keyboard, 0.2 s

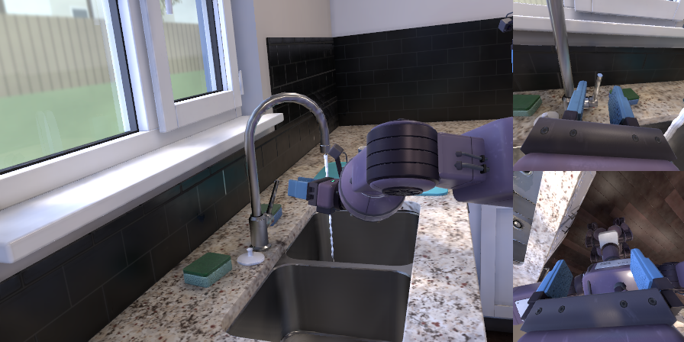R 620 82 1056, 0 100 0, 92 0 40, 94. L 67 307 1057, -84 -10 53, 51 14 85, 37. Camera 1358, -2 24 97, 99 10 0

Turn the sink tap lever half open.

L> d34 r11 s23
